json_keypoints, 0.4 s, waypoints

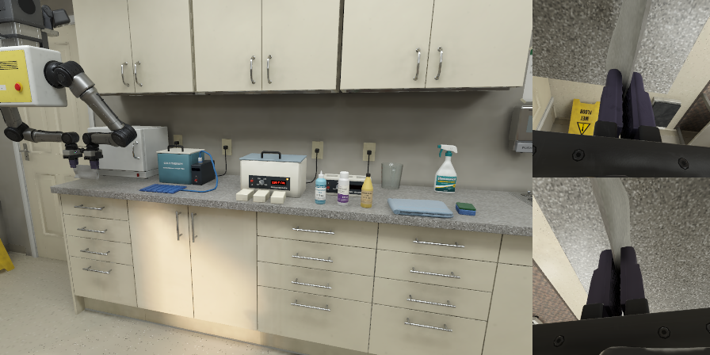R 284 -72 116, 0 0 -100, 100 2 0, 5. L 281 86 115, 0 0 -100, -100 -1 0, 4. Base. Camera -1219 -1609 459, 94 28 -21, 28 -96 0
{"right": {"points": [283.5, -72.0, 235.8, 271.4, -72.0, 115.7, 296.1, -71.6, 115.8]}, "left": {"points": [281.0, 85.6, 235.5, 268.8, 85.5, 115.5, 293.3, 85.7, 115.5]}, "base": [0.0, 0.0, 0.000]}

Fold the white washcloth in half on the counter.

{"right": {"points": [283.7, -72.1, 235.7, 273.3, -72.1, 115.8, 293.8, -71.7, 115.7]}, "left": {"points": [281.3, 85.7, 235.4, 270.9, 85.7, 115.5, 290.9, 85.9, 115.4]}, "base": [0.0, -0.1, 0.000]}
